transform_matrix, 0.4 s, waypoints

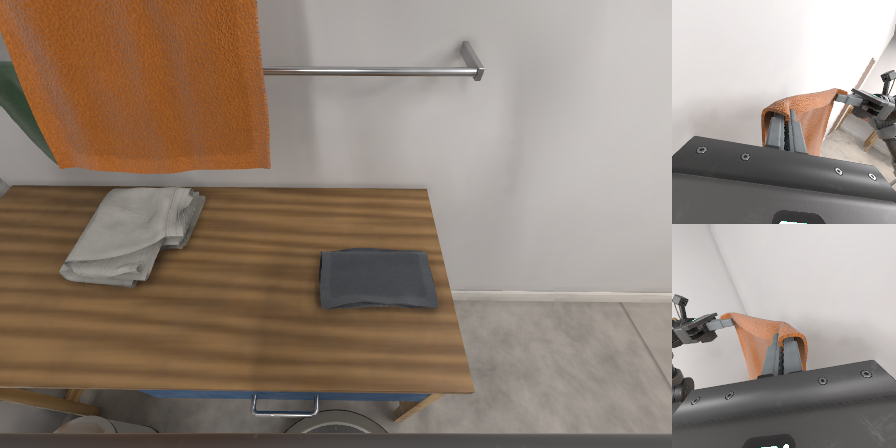R 519 109 1646, 67 75 -2, 75 -67 -2, 3. L 520 336 1646, 67 -74 -2, -74 -67 2, 3. Base. Head 0 52. Camera 124 0 1520, 61 0 -79, 0 -100 0
right matrix: 0.031 0.745 0.666 0.519 0.000 -0.666 0.746 0.109 1.000 -0.023 -0.021 1.646; gripper: 0.003
left matrix: 0.034 -0.744 0.667 0.520 -0.002 -0.668 -0.744 0.336 0.999 0.024 -0.024 1.646; gripper: 0.003
base: 0.000 0.000 0.000
head: 0.001 0.909

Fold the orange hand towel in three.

right matrix: 0.031 0.745 0.666 0.520 0.000 -0.666 0.746 0.109 1.000 -0.023 -0.021 1.645; gripper: 0.002
left matrix: 0.033 -0.743 0.668 0.520 0.000 -0.669 -0.744 0.337 0.999 0.025 -0.022 1.645
base: 0.001 0.000 0.000
